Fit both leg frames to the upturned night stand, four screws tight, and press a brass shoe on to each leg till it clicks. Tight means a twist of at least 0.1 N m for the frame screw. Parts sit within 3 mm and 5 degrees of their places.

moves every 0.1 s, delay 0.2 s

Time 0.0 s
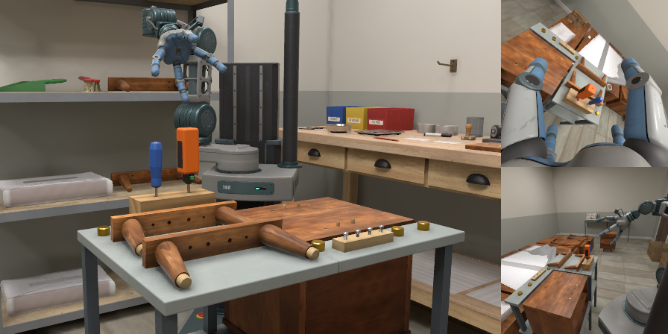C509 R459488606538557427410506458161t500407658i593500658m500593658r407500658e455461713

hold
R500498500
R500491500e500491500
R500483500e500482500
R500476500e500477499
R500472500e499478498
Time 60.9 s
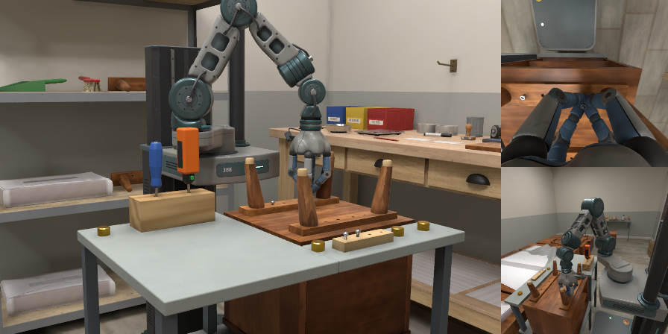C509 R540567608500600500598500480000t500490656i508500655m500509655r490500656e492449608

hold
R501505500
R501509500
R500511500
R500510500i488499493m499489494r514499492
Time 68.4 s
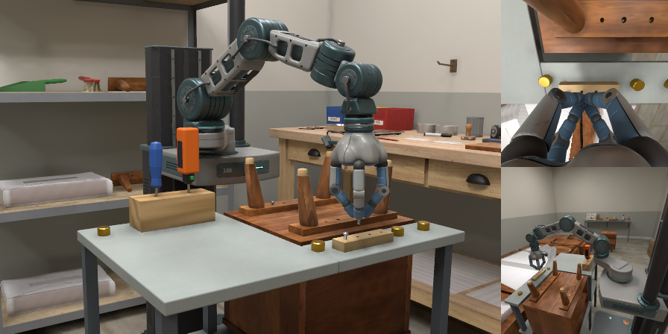C509 R555559515504600495598495479005t500489657i511500657m500513657r487500657e505470568

R507493537492500488500
R511495543497499492500
R513498548501499496500
R513501549504499499500
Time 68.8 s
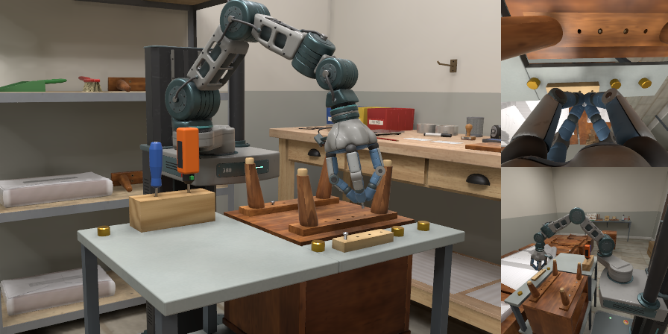C509 R558555528521596480595475481005t500489657i511500657m500513657r487500657e495459581

R513504547506499502500
R511506541508499507500
R510508534510500512500
R510510528509500515500
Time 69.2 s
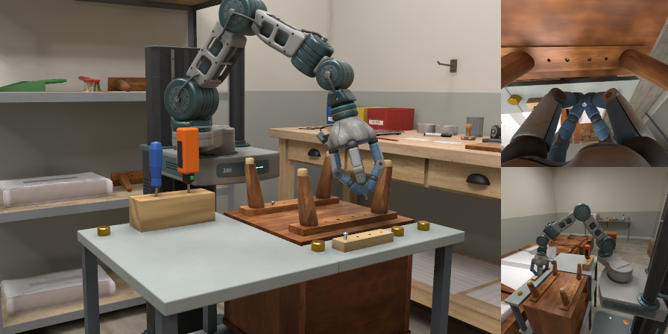C509 R564555548524596484595473481005t500489657i511500657m500513657r487500657e495455589

R509513524508500514500
R506517518506500510500
R503518510503500506500
R500512504501500503500t500510495i484501491m499481489r518501489
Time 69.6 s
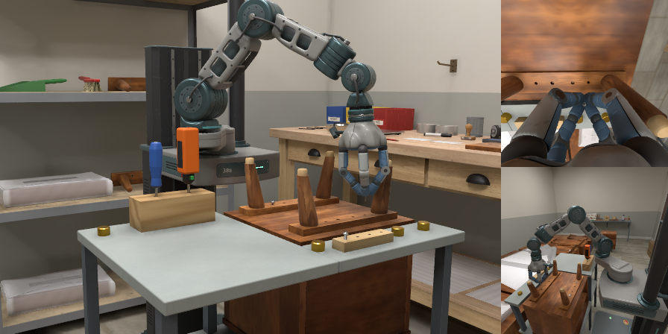C509 R568559561506600497598494479005t500489657i511500657m500513657r487500657e507458589

hold
hold
Ri484501491m499481489r518501490
Ri484501491m499481489r518501490
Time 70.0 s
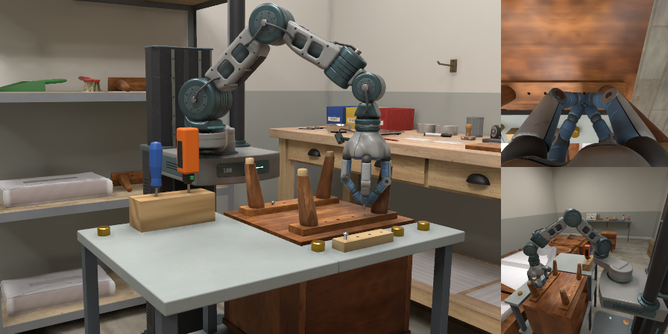C509 R569564564500600500598500479005t500489657i511500657m500513657r487500657e512461588

R501502500i484501491m499481489r518501490
R501507500i484501491m499481489r518501490
R501510500i484501491m499481489r518501490e503507498
R500512500i484501491m499481489r518501490e504510497
